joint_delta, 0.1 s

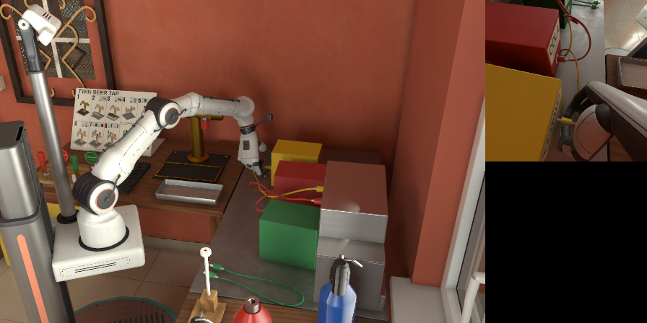R joints -31 51 59 -44 84 154, 759 290 42, 60 14 -79, -53 -66 -53, 3, tips 22 49 154, 26 82 157, 9 64 89, -15 62 79, -32 60 72. Torso joints 409. Base. Camera 179 -1450 1072, 23 85 -48, 96 -27 -2

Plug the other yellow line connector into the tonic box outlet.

R506509484501506493497t507526486i504474484m500500500r500500500l501500500 B500500500
